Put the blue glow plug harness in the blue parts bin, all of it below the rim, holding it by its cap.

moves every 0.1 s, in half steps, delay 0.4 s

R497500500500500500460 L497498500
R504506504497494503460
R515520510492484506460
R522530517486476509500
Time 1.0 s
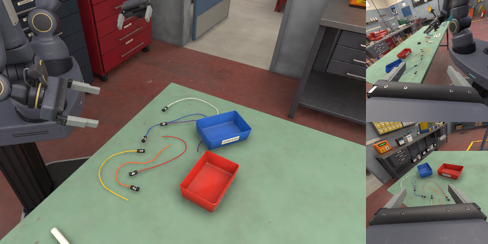C541 R443614400590538521515516403110e379525428 L451605518495529404407533515110e391541567

R527536521485474511460
R527536521484472512460 L499500499
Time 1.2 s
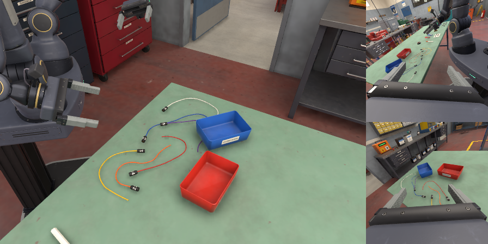C541 R443614400590539521516516403110e379525428 L451605518495529404407533515110e391541567

R524536521485472514463
R524536521485472514500
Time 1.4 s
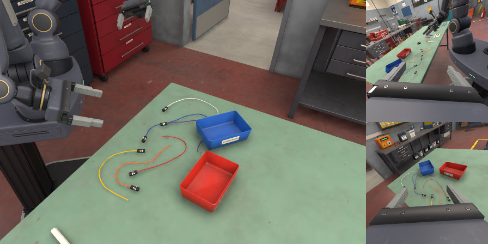C541 R445617402587542526523513403095e379525425 L451605518495529404407533515110e391541567

R522538520485472514500
R522538520484472512500
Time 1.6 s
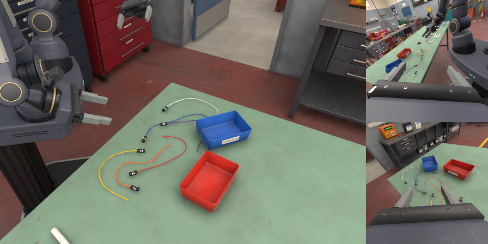C541 R449621404582547532532509406066e380526421 L451605518495529404407533515110e391541567

R524538518484472512500
R522538520484472512500
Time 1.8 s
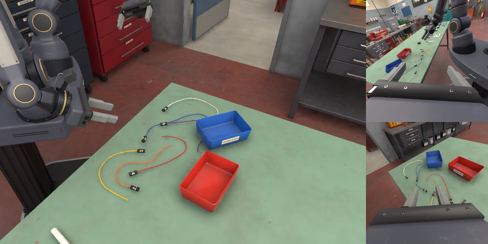C541 R452625407575554538542506409037e381526416 L451605518495529404407533515110e392541567

R521536519485472514500
R521538519485472514500 L497498500
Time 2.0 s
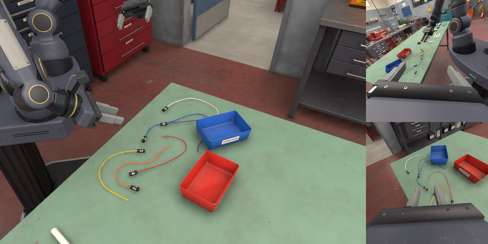C541 R454630409568560542551503414036e383527411 L451605518495529404407533515110e392541567

R522538517484472512500
R521538519484472512500
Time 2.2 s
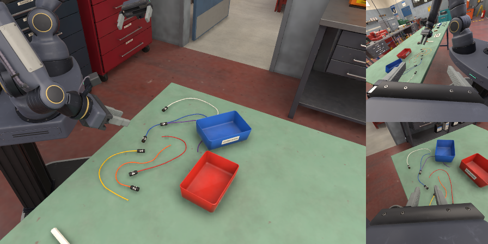C541 R457634411561565546560501420036e385529406 L451605518495529404407533515110e392541567

R519538517484472512500
R517538517485474511500
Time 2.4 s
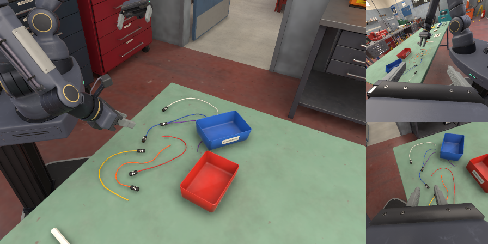C541 R460638413552571548568500427036e388531401 L451605518495529404407533515110e391541567

R515536516489480509500
R509524511492488506500
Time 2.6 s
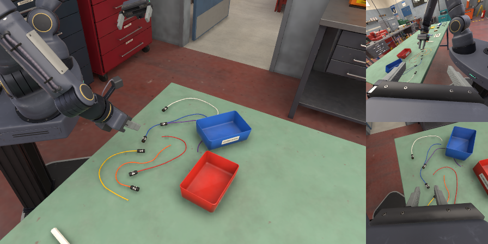C541 R462643415543576549576499435036e392533397 L451605518495529404407533515110e391541567

R503510505
hold
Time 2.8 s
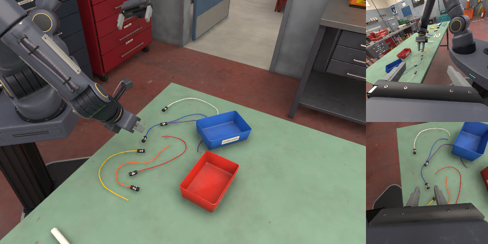C541 R465647417534581548582499443036e397536393 L451605518495529404407533515110e391541567

hold
hold
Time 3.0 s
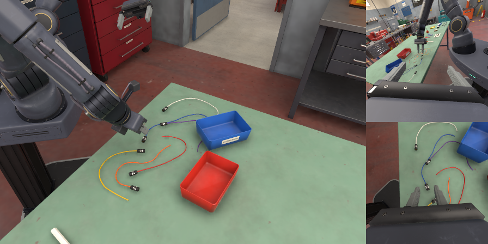C541 R467651419528583548586500449036e402538390 L451605518495529404407533515110e391541567

hold
hold
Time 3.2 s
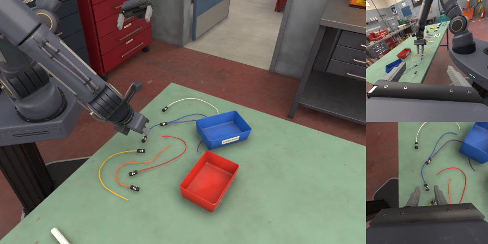C541 R467652419527584547586500450036e404539390 L451605518495529404407533515110e391541567

R494498500
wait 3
R502516507
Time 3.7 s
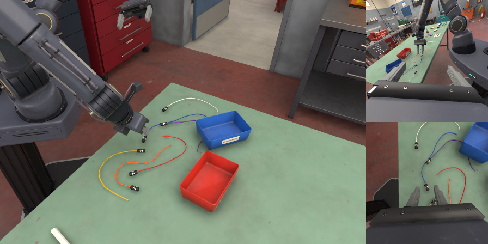C541 R467652419527584547586500450036e404539390 L451605518495529404407533515110e391541567

R505534512500498500500
R505542515
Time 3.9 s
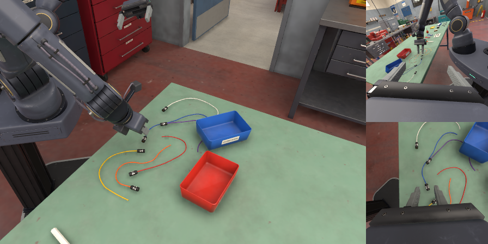C541 R466651419528584547586500449036e403539390 L451605518495529404407533515110e391541567

R505542512501498499500
R502534510
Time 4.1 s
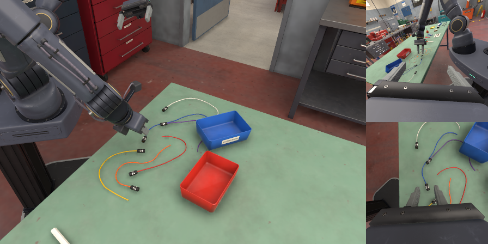C541 R466651419528584547586500449036e403539390 L451605518495529404407533515110e391541567

R500526503500500500464
R499514501
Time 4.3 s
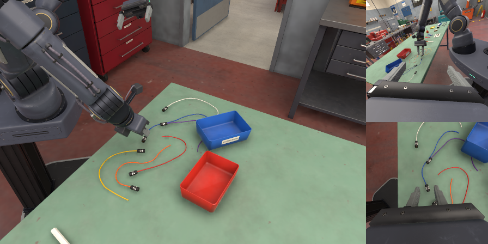C541 R467655420527584547587500450036e407541388 L451605518495529404407533515110e391541567

R499506501
hold
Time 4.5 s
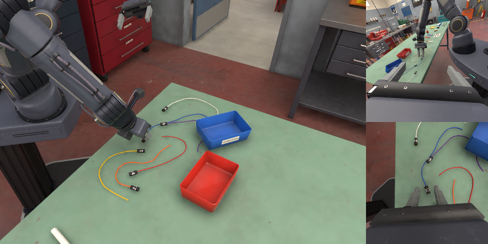C541 R468660422527584548587500451036e410545385 L451605518495529404407533515110e391541567

hold
hold
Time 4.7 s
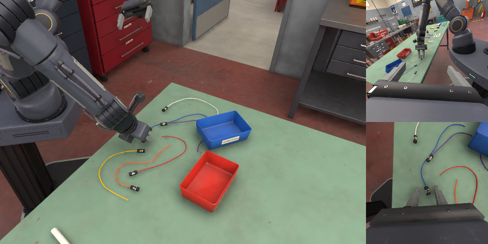C541 R468663422527584548587500451036e413547383 L451605518495529404407533515110e391541567

hold
hold
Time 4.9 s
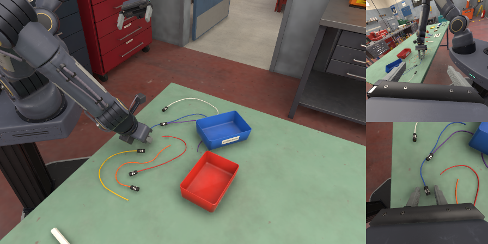C541 R468664422527584548587500451036e413548383 L451605518495529404407533515110e391541567

hold
R500480503e490490505
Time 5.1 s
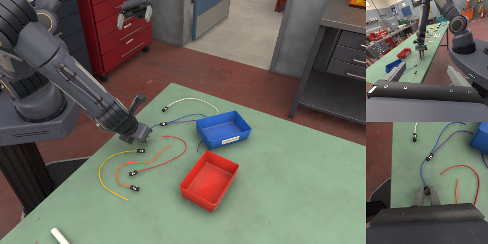C541 R468664422527584548587500451011e413548383 L451605518495529404407533515110e391541567

R503460508e480476520
R510440522e474464536
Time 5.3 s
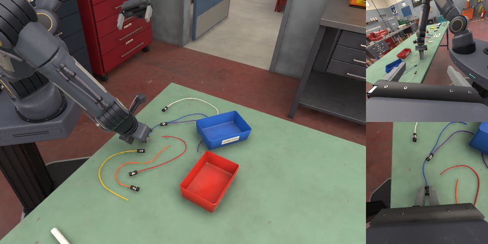C541 R468664422527584548587500451010e413548383 L451605518495529404407533515110e391541567

R518428534e473462543
R522418538
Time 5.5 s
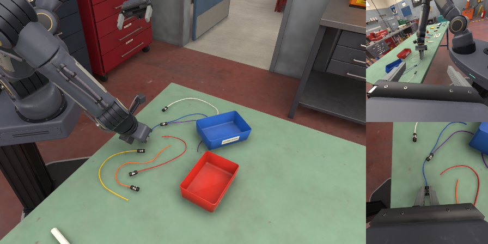C541 R468664422527584548587500451010e413548383 L451605518495529404407533515110e391541567

R522414538
R523412537500502500500
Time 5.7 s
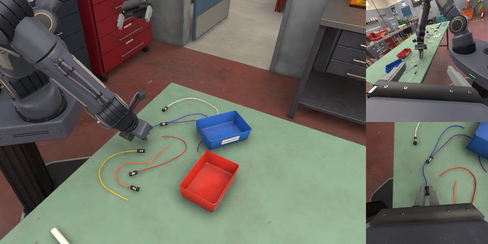C541 R469660423527584548587500451010e411545385 L451605518495529404407533515110e391540567

R523410534501506499500
R521412527503510497500
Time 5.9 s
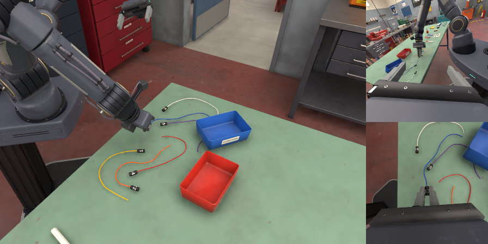C541 R471652427527584547587500451010e408541390 L451605518495529404407533515110e391541567

R521408524503514497500
R519408517503518497500
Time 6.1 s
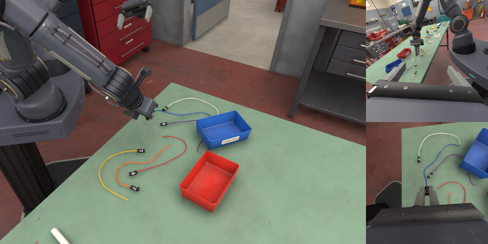C541 R473643431527584547587500451010e404537394 L451605518495529404407533515110e391541567

R520406510503518497500
R520406502503518497500
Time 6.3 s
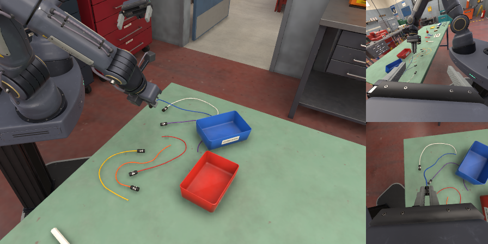C541 R476636434527584547586500450010e400534397 L451605518495529404407533515110e391541567

R520406496504518498500
R520404486504518498500
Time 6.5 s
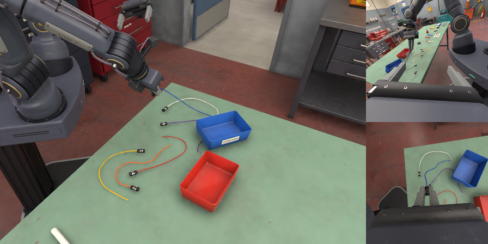C541 R478626436530583546584500446010e395532400 L451605518495529404407533515110e391541567

R521408476503516497500
R526414467503516497500
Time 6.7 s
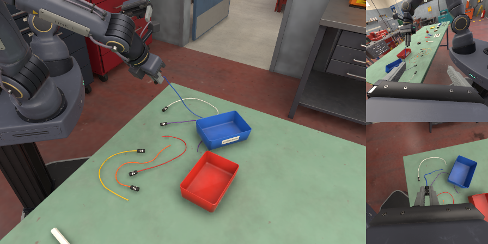C541 R481614438535583544579499439010e390531402 L451605518495529404407533515110e391541567

R534420458503518497500
R548442452503518497500
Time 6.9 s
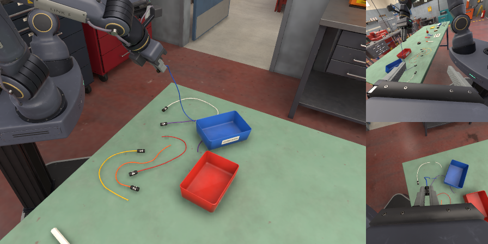C541 R483604438539582543575499433010e387530403 L451605518495529404407533515110e391541567

R562462451503518497500
R567492463501516499500
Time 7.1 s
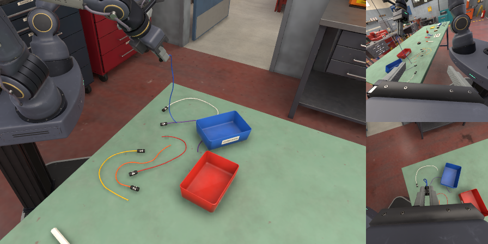C541 R486594435542581541570500429010e385530403 L451605518495529404407533515110e391541567

R562514478500514497500
R541518493500510497500
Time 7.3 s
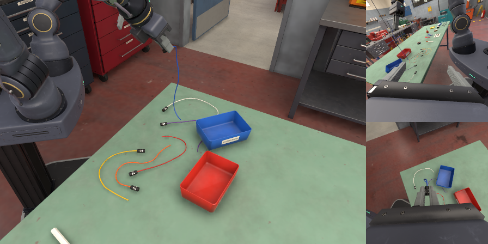C541 R490585431545580539566500425010e385530403 L451605518495529404407533515110e391541567

R521510500501506499500
R507504501
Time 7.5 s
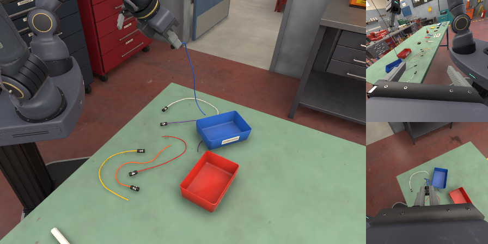C541 R496581426548580537561500420010e389531402 L451605518495529404407533515110e391541567

hold
hold
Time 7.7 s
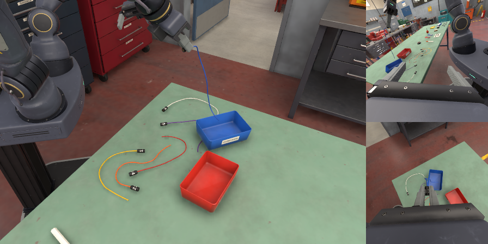C541 R503582423550579534556500417010e395532401 L451605518495529404407533515110e391541567

hold
hold
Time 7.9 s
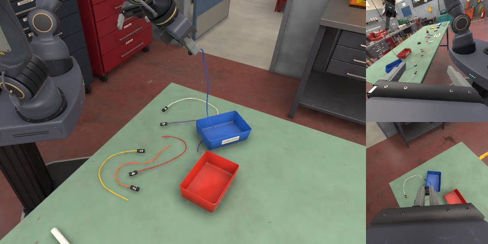C541 R506584423551579533554500416010e397532400 L451605518495529404407533515110e391541567

hold
hold
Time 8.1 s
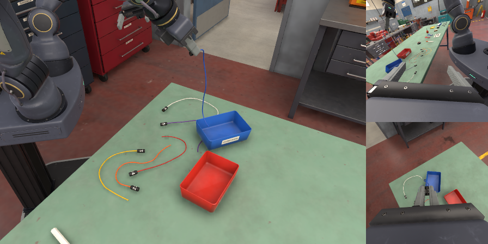C541 R507584423552579533554500416010e398533400 L451605518495529404407533515110e391541567

hold
hold
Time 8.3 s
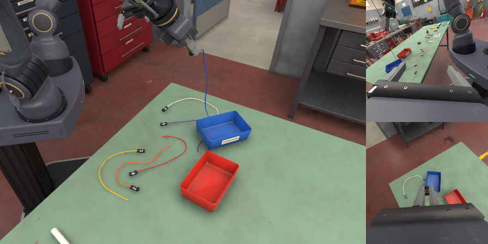C541 R507584423552579533554500416010e398533400 L451605518495529404407533515110e391541567

hold
hold
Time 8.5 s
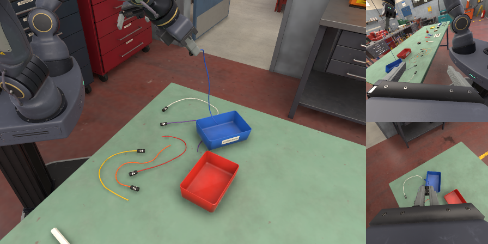C541 R507584423552579533554500416010e398533400 L451605518495529404407533515110e391541567

hold
hold
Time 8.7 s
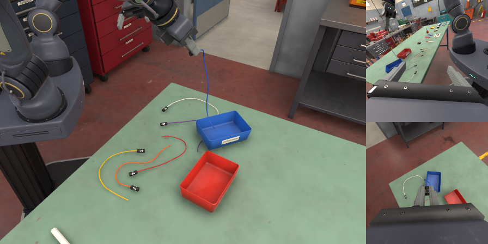C541 R507584423552579533554500416010e398533400 L451605518495529404407533515110e391541567

hold
hold
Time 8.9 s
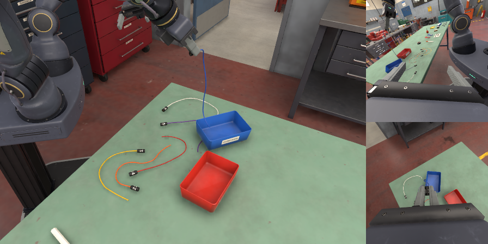C541 R507584423552579533554500416010e398533400 L451605518495529404407533515110e391541567

hold
hold
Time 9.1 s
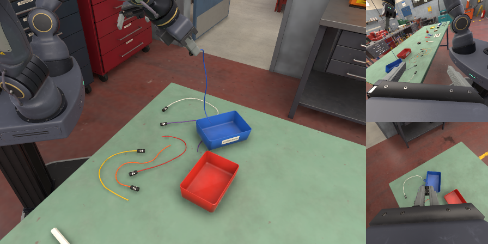C541 R507584423552579533554500416010e398533400 L451605518495529404407533515110e391541567

hold
hold
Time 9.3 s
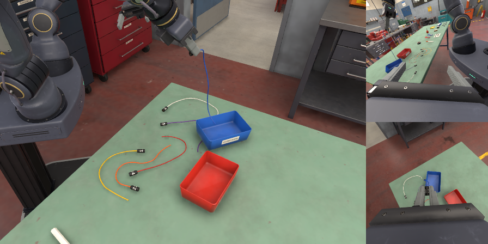C541 R507584423552579533554500416010e398533400 L451605518495529404407533515110e391541567

hold
hold
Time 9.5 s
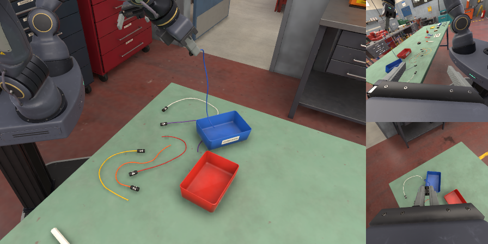C541 R507584423552579533554500416010e398533400 L451605518495529404407533515110e391541567

hold
hold
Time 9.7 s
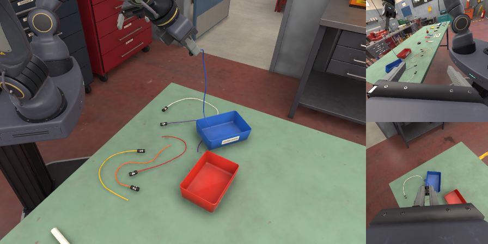C541 R507584423552579533554500416010e398533400 L451605518495529404407533515110e391541567

hold
hold
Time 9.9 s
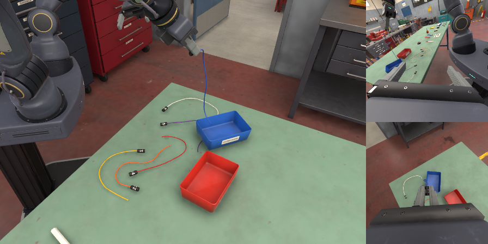C541 R507584423552579533554500416010e398533400 L451605518495529404407533515110e391541567

hold
hold
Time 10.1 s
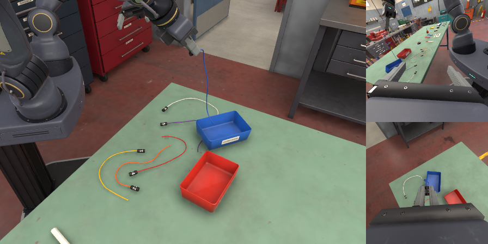C541 R507584423552579533554500416010e398533400 L451605518495529404407533515110e391541567

hold
hold
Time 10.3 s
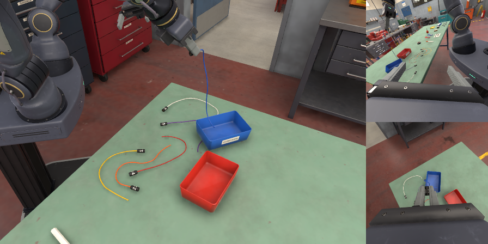C541 R507584423552579533554500416010e398533400 L451605518495529404407533515110e391541567

hold
hold
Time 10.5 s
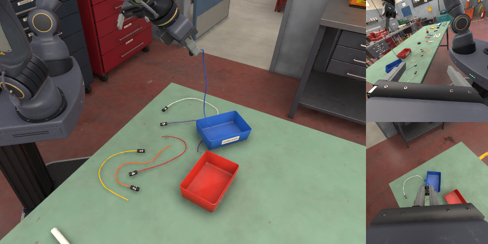C541 R507584423552579533554500416010e398533400 L451605518495529404407533515110e391541567

hold
hold
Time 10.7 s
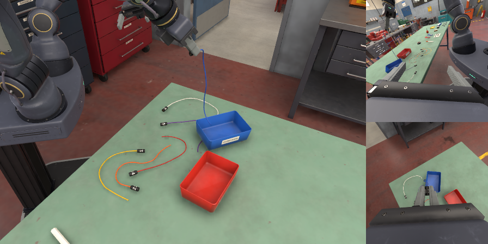C541 R507584423552579533554500416010e398533400 L451605518495529404407533515110e391541567

hold
hold
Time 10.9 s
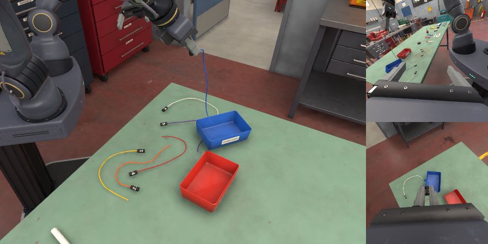C541 R507584423552579533554500416010e398533400 L451605518495529404407533515110e391541567

hold
hold
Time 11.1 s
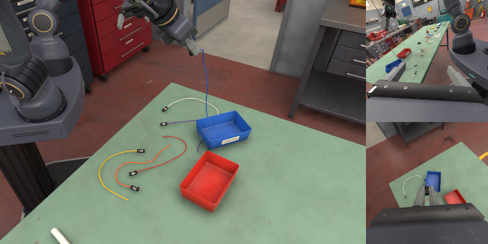C541 R507584423552579533554500416010e398533400 L451605518495529404407533515110e391541567

hold
R503514497500504500500
